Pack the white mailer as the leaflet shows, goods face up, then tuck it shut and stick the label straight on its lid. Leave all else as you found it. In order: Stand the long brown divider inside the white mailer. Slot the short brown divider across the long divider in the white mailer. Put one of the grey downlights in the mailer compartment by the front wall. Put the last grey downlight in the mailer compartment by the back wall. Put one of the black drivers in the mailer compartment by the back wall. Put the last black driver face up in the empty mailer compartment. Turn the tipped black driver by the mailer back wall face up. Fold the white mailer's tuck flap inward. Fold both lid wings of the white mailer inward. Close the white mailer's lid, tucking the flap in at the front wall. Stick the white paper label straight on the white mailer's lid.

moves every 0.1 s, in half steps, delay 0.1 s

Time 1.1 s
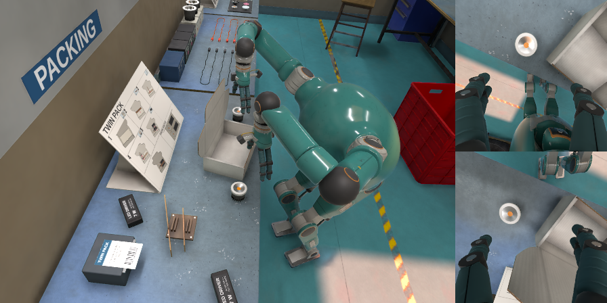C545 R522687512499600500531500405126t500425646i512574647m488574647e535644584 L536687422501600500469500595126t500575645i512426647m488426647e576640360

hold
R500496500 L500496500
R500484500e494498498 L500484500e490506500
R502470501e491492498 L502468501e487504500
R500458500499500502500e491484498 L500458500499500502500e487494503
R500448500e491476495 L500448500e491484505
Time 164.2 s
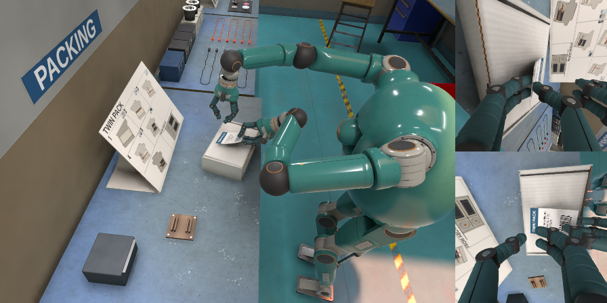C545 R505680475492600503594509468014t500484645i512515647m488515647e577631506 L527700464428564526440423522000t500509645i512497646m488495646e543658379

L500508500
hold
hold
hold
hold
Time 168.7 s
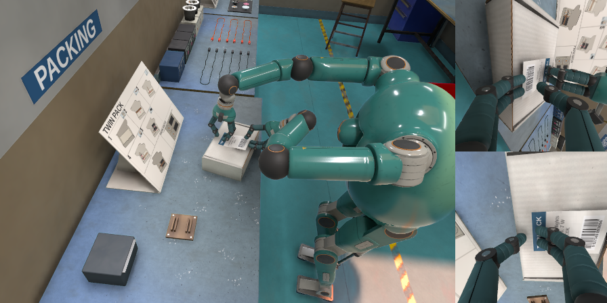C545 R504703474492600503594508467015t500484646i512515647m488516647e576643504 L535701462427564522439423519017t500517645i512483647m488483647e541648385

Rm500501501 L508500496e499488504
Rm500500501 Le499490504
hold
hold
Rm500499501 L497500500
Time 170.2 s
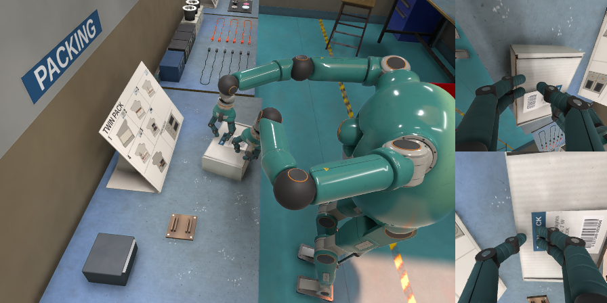C545 R504703474492600503594508467014t500484646i512515646m488515647e576643503 L523699442485594530407476529017t500517645i512483647m488483647e546635352

L442516514501514446500
L454520514502510457500
L474522510500506474500
L486526504500502490500
L494530501
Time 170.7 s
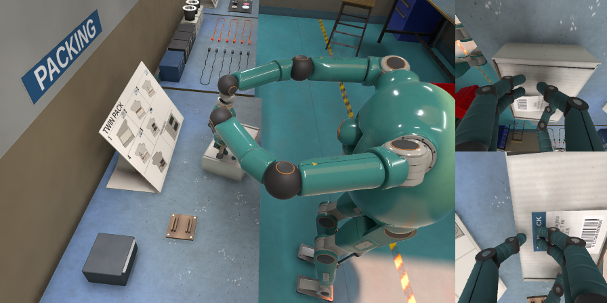C545 R504703474492600503594508467014t500484646i512515646m488515646e576642503 L514703445518594530407506536017t500517645i512483647m488483647e542641363

R505516507 L497524500
R515512513 L497522500
R524508518i500507503m500501501 L496520499497500500500
R528506516 Lt500501501
R533506507i500508503m500502501
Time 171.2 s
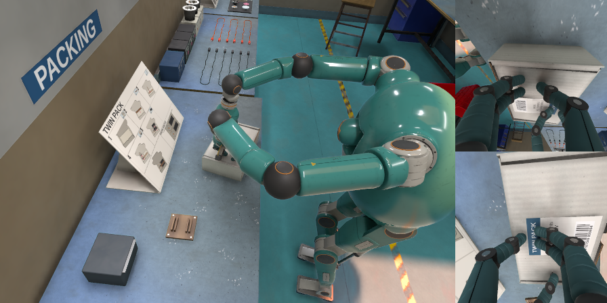C545 R508703476491600503594509467012t500484646i512513646m488513646e577643509 L514705445519594530407507536017t500517645i512482646m488483647e542642365

R538506498i500508503m500502501 Lt500502501
R540506489m500503501
R539506488i500508503 Lt500503501i500502502
R540506489i500508503m500503501
R540506489i500508503
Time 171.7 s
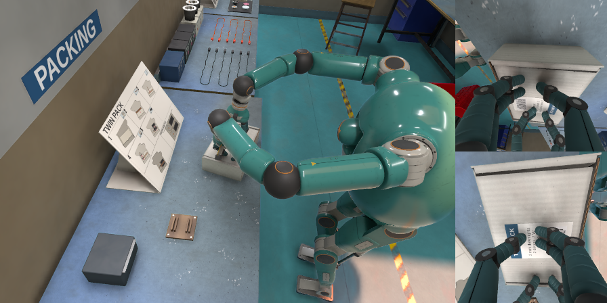C545 R518703474491600503594509467014t500484646i512514647m488514647e580644519 L514705445519594530407507536017t500517645i512482646m488483647e542642365

R537506487m500502500 Lt500503501i500502502
R531506484i500508502 Lt500503501
R519506480m500500499
R505506475m500499499 Lt500503501
R494506469i500506501
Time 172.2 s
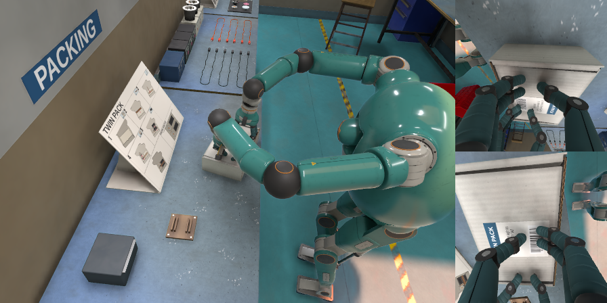C545 R525703469491600503594509467016t500484646i512517647m488516647e582645523 L514705445519594530407507536018t500518645i512483647m488483647e542642365

R489506470
R481506476i500503501
R472504490
R464504499i500501501
R460506508i500499500
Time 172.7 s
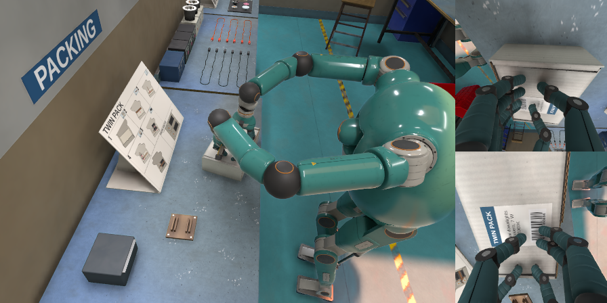C545 R520703464492600503594508467018t500484646i512521648m488515646e579644514 L514705445519594530407507536018t500518646i512483647m488483647e542642365

R454506514i500497500 Lt500502501
R453506516i500496499
R456508516i500495499
R452510517i500487498 Li500500501
R446510518i500478496
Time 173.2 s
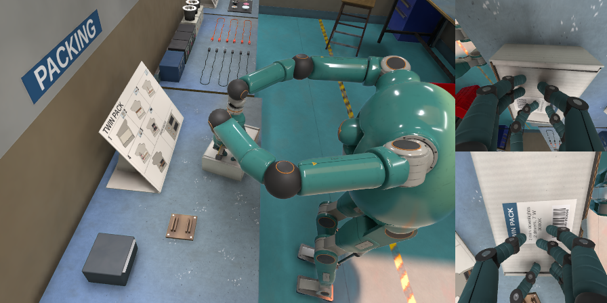C545 R511702467493600503594507467023t500484646i512533650m488515646e577644506 L514705445518594530407507536018t500519646i512484647m488483647e542642365

R446512518i500474495 Lt500501500
R461508512i500484496 Li500500501
Ri500480495
Ri500490497
Ri500503501 Lt500501501
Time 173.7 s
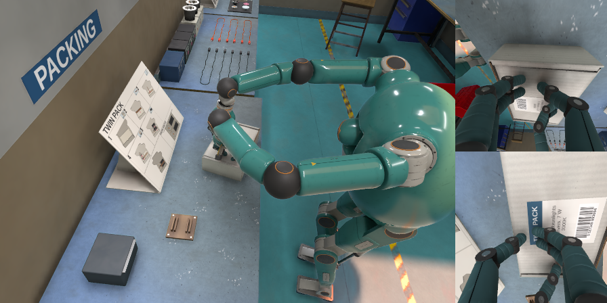C545 R504703470493600503594508467011t500484646i512507645m488515646e576643499 L514705445519594530407507536018t500518645i512483646m488483647e542642365

Ri500507502
R497494503i500507502m500499501 L498510499
R499472504 L498490496
R511456512t500492500i500511501m500508501e502472535 L499470486t500511500i500491501m500492500
R529458524t500483500i500518500m500517500e508474566 L499454470t500517499i500482500m500484500
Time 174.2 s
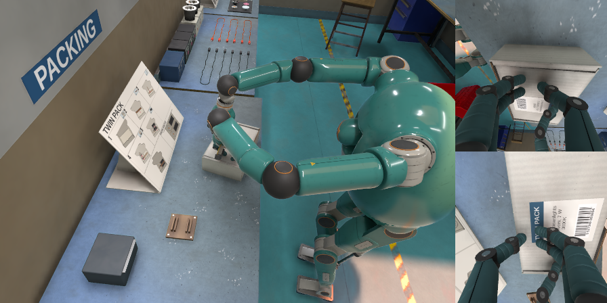C545 R504698471492600503594509467018t500482646i512516647m488516647e576640503 L513702444518594530407507536022t500521646i512481648m488482647e542640363

R549470541t500484500i500517500m500517500e517486589 L501456452t500513499i500485499
R560480552e527494600 L500460438
R565482556e533494598 L498460431i500497499
R568486556e539496592 L496466427
R568484556e542494584 L498466431
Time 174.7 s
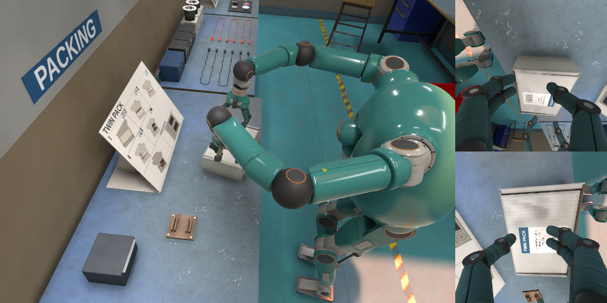C545 R518692482491600503594509467050t500466646i512533647m488533647e581638523 L513691430518594530407506536050t500534645i512467647m488467647e545635353

R567484558e544492578 L498470439
R567484558 L500478456
R566486555 L499492479
R562484554
R556488549
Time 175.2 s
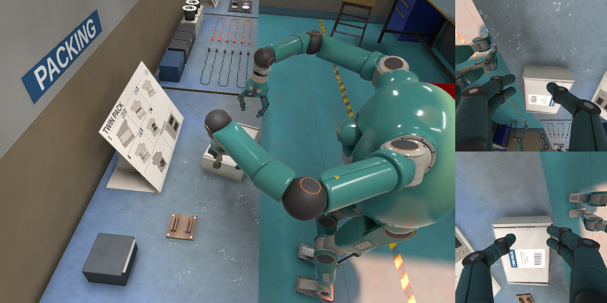C545 R538686499491600503594509467050t500466646i512533647m488533647e597635548 L512685418518594530407506536050t500534645i512467646m488467647e550631343

R542492534
hold
R503500503
hold
hold
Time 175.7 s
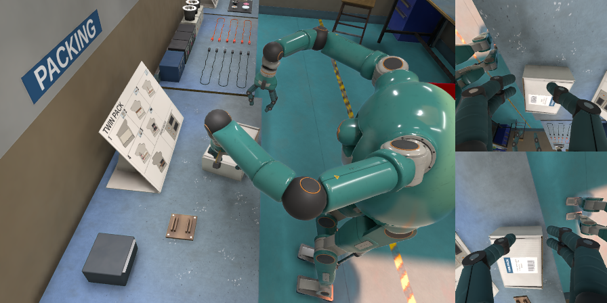C545 R543685503492600502594508467050t500466646i512533647m488533647e602634553 L512685418518594530407507536050t500534645i512467646m488467647e550631343

R500502500
hold
hold
hold
hold
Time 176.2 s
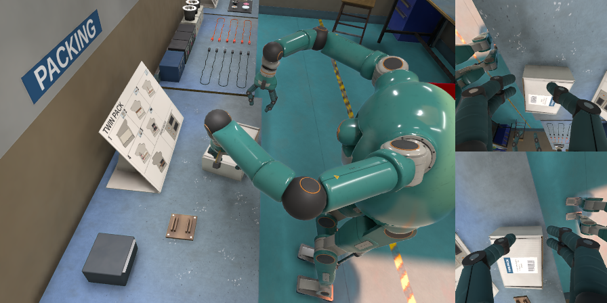C545 R543685503492600502594508467050t500466646i512533647m488533647e602634553 L512685418518594530407507536050t500534645i512467646m488467647e550631343

hold
hold
hold
hold
hold
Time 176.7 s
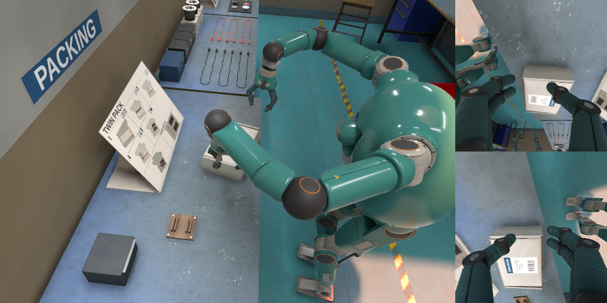C545 R543685503492600502594508467050t500466646i512533647m488533647e602634553 L512685418518594530407507536050t500534645i512467646m488467647e550631343

done
